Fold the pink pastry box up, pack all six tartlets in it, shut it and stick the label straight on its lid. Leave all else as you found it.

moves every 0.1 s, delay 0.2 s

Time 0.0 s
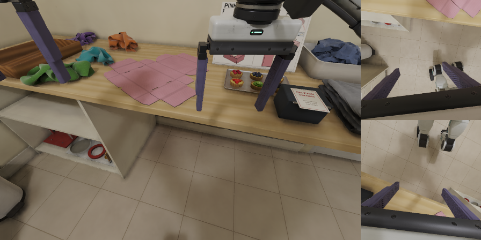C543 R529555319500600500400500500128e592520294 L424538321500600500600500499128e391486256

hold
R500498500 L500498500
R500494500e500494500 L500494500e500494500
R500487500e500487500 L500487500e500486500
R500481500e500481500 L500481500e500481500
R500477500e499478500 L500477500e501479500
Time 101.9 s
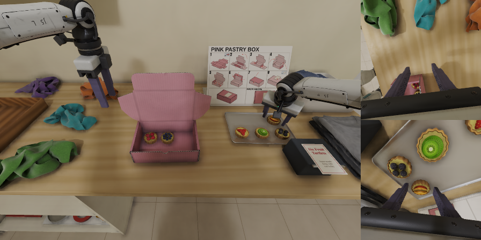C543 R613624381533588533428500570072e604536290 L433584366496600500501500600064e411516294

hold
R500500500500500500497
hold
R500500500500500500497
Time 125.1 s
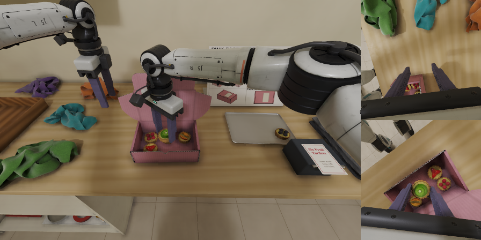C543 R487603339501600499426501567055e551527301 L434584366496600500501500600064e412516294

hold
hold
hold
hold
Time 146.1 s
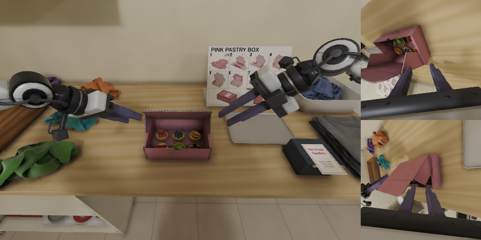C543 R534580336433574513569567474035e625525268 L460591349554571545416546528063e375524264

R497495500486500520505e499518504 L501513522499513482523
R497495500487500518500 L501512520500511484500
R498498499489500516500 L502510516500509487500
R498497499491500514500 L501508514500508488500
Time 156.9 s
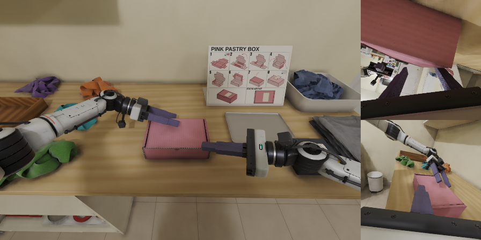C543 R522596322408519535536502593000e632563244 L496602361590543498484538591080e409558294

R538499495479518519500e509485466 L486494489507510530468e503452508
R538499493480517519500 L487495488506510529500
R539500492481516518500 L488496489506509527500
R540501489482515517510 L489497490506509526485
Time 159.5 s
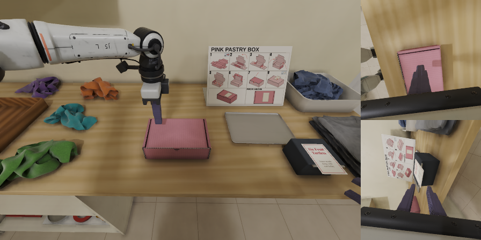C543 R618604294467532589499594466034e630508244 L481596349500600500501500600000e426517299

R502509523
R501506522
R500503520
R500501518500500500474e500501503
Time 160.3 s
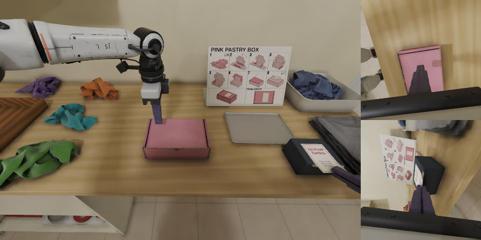C543 R619606309466530589500595468000e633512244 L481596349500600500501500600000e426517300

hold
hold
Re501499493
R501507502e504501482
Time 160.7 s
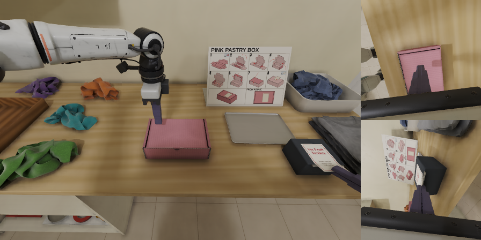C543 R619606309467529590500595469000e633512243 L481596349500600500501500600000e426517300

Re505502478
Re504502480
Re503502482
Re503504482
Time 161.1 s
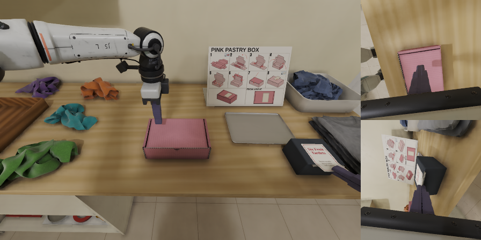C543 R619606309467529589500595469000e634513235 L481596349500600500501500600000e426517300

Re503505482
Re503506482
Re502505483
Re502507485
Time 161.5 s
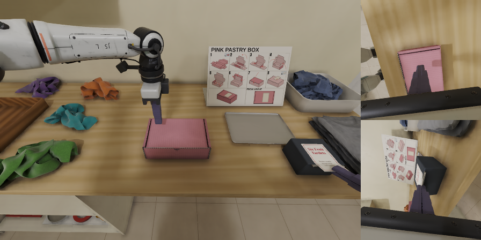C543 R619606309466530589500595468000e635514227 L481596349500600500501500600000e426517300

Re501505485
Re501506486
Re501507486
Re501507486
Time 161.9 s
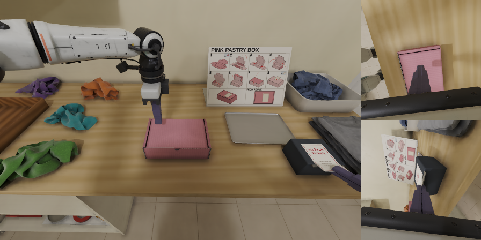C543 R619606309466530589500595468000e636516220 L481596349500600500501500600000e426517300

Re500507485
Re500508487 Le502497500
Re500507487
Re500508488
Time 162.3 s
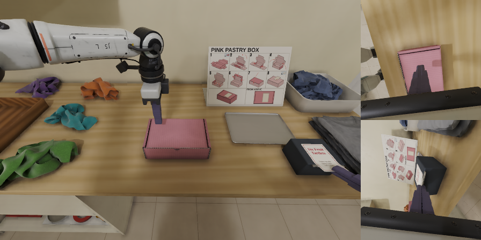C543 R619606309466530589500595468000e636519214 L481595349500600500501500600000e426516300

R501503502
R501496503
R499487502
R497478502
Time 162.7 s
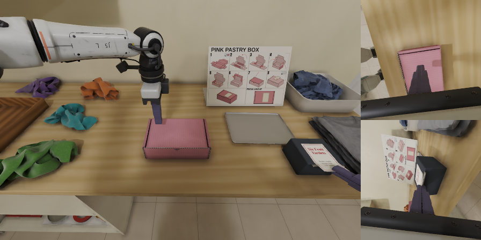C543 R619606309466531589500594467000e635520210 L481596349500600500501500600000e426516299

R492477499
R488478497
R482483500500499500500
R475488506501498500500
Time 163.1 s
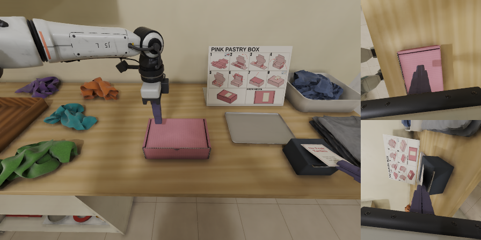C543 R617597309467532589500594466000e632513205 L481596349500600500501500600000e426516299

R463494513502496500500
R451498520502494500500
R444500523502493500500
R442500523502494500500
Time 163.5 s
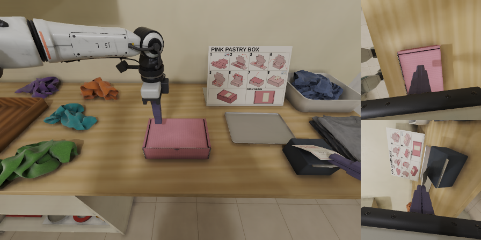C543 R603592312463531588501595467000e633516205 L481596349500600500501500600000e426516299

R445499521502495500500
R448499519502495500500
R451500517502496500500
R454500515
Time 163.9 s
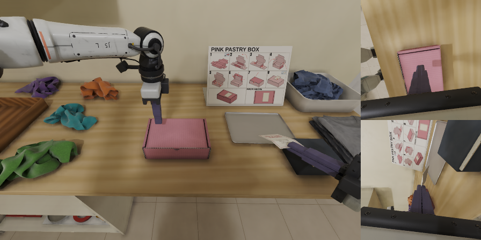C543 R581592321456528585503595470000e637527210 L481596349500600500501500600000e426516299

R456499513501499500500
R452499513502500500500
R445500514502502500500e495534553
R441501514502503500500e485539563
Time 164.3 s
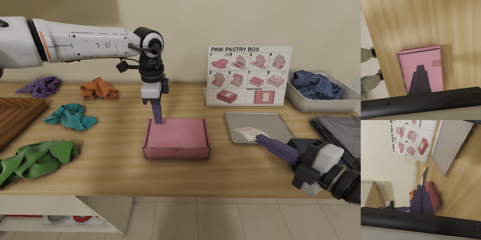C543 R558591329452525584504596473000e639542229 L481596349500600500501500600000e426516299

R440500512502504499500e474537570
R439501510501506500500e462531578
R438500509502506500500e445519585
R438500509503506500500e433512580
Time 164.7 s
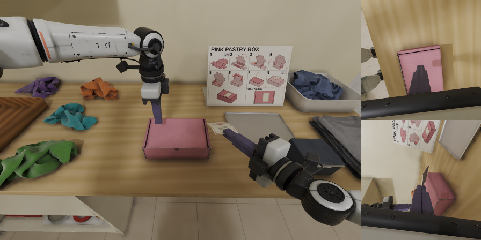C543 R531591335457523587502597476000e627557260 L481596349500600500501500600000e426516299

R438499509503507500500e426517564
R454498506501505500500
R480499501
R497500499
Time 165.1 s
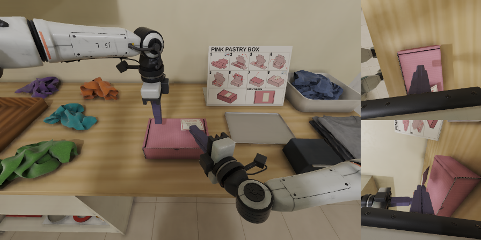C543 R505591338465520592500598479000e600564287 L481596349500600500501500600000e426516299

R501500500
hold
hold
R500506499 L514498499
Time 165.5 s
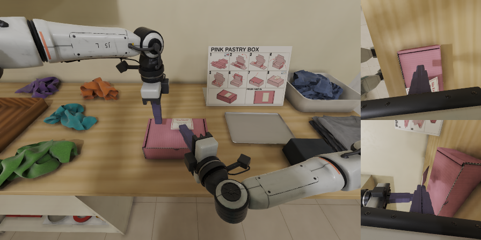C543 R502591339466520592500598479000e598564288 L481596349500600500501500600000e426516299

R500512499500499500500 L527496499
R501514499 L532496499
R501513499500499500500 L530499500
R500513498 L526505501
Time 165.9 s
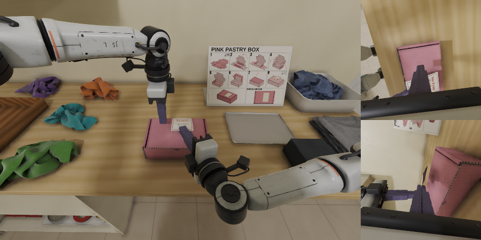C543 R502594338465520592501598479000e599566287 L489595349500600500501500600000e434517300

R500514498 L522512501
R499514499 L518519503
R499513499 L513524504
R500508499 L507523502
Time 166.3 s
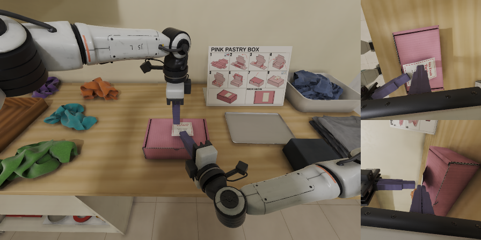C543 R502600338465520591501598479000e598569285 L500598349500600499501501600000e444521302

L503519501
L500512500
L500509500
L499509500
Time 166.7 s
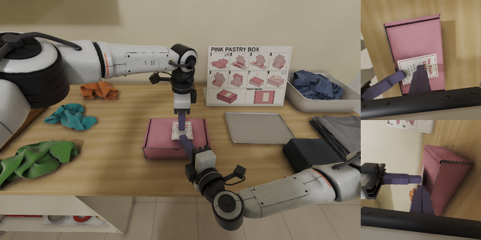C543 R502604337465520591501598478000e598570285 L502607350500600499501501600000e446525302

R500496501502500500514 L499510501
R500495502 L499510501
R500494502502500501500
R500494501
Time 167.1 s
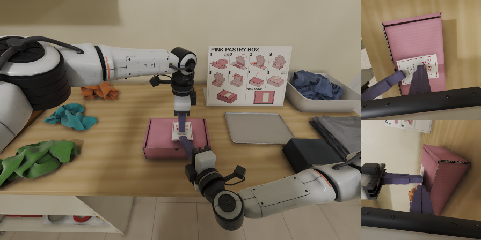C543 R502604337465521591501597478000e598570285 L502607350500600499501501600000e446526303

hold
hold
R500502501
hold
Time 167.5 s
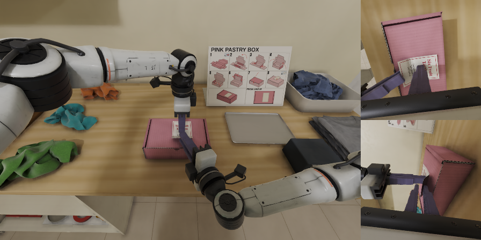C543 R502602338464519591500598479014e599570285 L502608350500600500501500600000e446526303

hold
hold
hold
hold
R500501501
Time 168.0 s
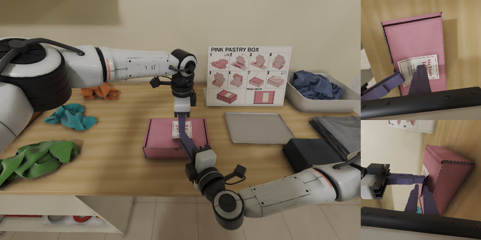C543 R502602338464519591500598480014e598570285 L502608350500600500501500600000e446526303

hold
hold
R503499493
R507498485
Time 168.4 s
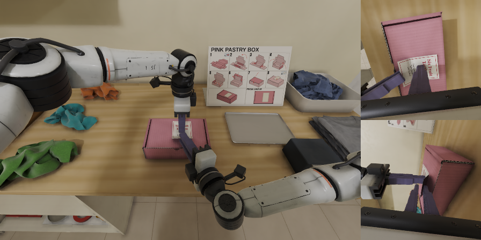C543 R502603338464519591500598479014e598570285 L502608350500600500501500600000e446526303

R508497482
R507496483
R509492485500499500500
R513490488500498500510 L500504500
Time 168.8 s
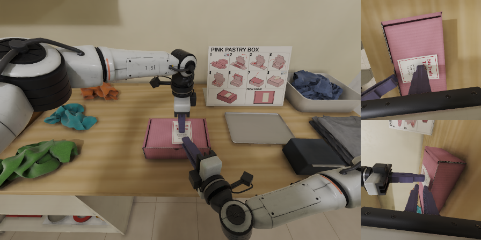C543 R505601330464519591500598479014e601571283 L502608350500600500501500600000e446526303

R524491493500494500500 L500497499
R534493497500490500518 L500490497500500500538
R540494498500488500500 L500489497
R541494498500488500527
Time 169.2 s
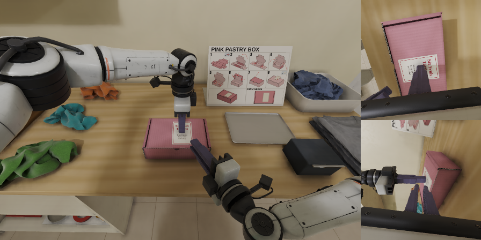C543 R516597326457520588502598479014e616562274 L502607349500600500501500600000e445525302

R542494498500488500500 L500504500
R540494497500488501509 L500509501
R534497497500490500500 L500508500
R526498498500492500500 L499505500
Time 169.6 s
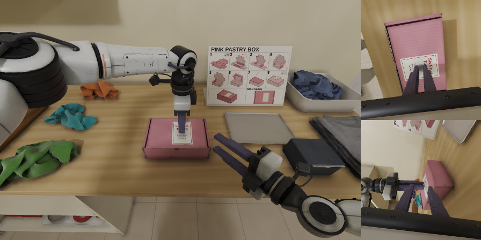C543 R534594325441519579505598480050e635547247 L502607349500600500501500600034e445525302

R522497499500493500500 L499505500
R519499499500494500500 L499505501501500501500
R511500500 L499506501504500501500
R502500501499499500500 L500503500504500500500
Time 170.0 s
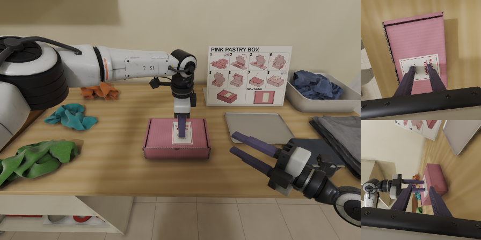C543 R544593325433519572508598481050e638543234 L502608349500600501501499600038e445526303

R499500501 L500494500498500500500
R499500500500500500500 L500489500495500500540
L500491499497500500540
L500497499499500500540
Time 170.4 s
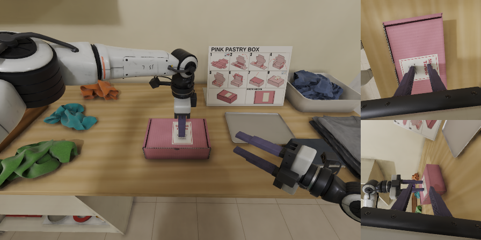C543 R545593325433520571508598481050e638542232 L502607349500600501501499600038e444524302

L500499500500500500540
L500500500500500500540
L500500500500500500522
hold
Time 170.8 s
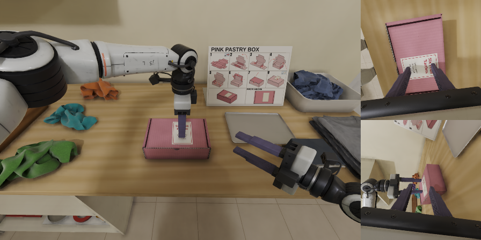C543 R545593324433520571508598481050e638542233 L502605349500600500501500600078e445524302

hold
L500502500
L500507500
L500510501
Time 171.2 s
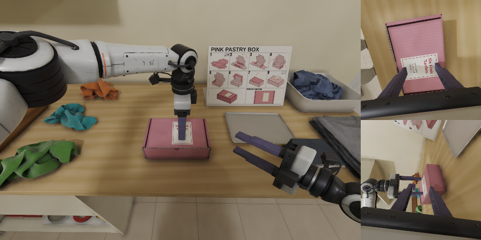C543 R545593325433520571508598481050e638542233 L502605349500600500501500600084e445524302

L500510501
L499507500502500500500
L499507500504500500500
L499507500504500500500e496493499
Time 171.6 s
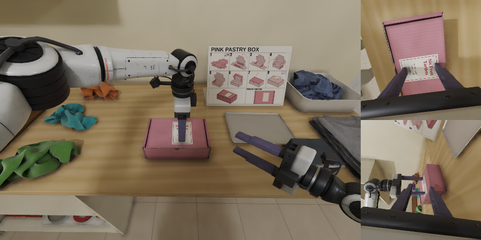C543 R545593325433520571508598481050e638542233 L502608349500600502501498600084e445526303

Le498496499
hold
hold
hold
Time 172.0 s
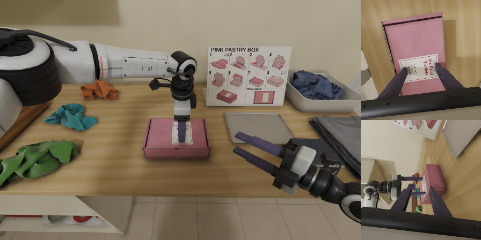C543 R545593325433520571508598481050e638542233 L502608349500600505501495600084e444523302

hold
hold
R500500501
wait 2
L498492498499500500500
L496478497497500500500
R500499500 L491474498498500499500
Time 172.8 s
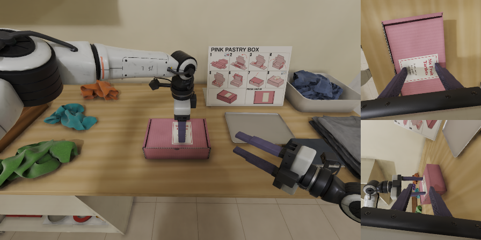C543 R545593325433520571508598481050e638542233 L502608349500600503501497600084e444523302

L484483495498500498500
L470488492499500496500
L459489489500500494500
L454488488500500494500
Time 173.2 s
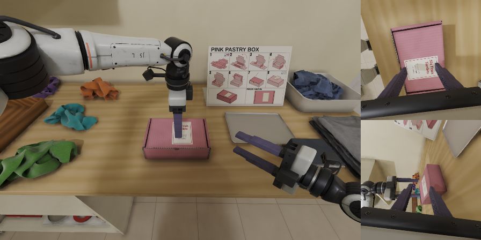C543 R545593325433520571508598481050e638542233 L497599347502600500501500600084e433518301

L454488488499500494500
L455488488499500494500
L455489487499500494500e451498475
L454488487499500494500e454500472
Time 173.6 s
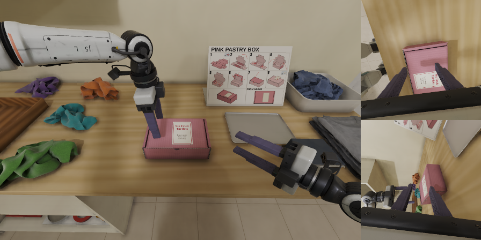C543 R545593325433520571508598481050e638542233 L477594342512599501501499600084e408516293

L454488488499500494500e457504471
L454489488499500494500e460507469
L458490489499500494500e466508470
L474494493
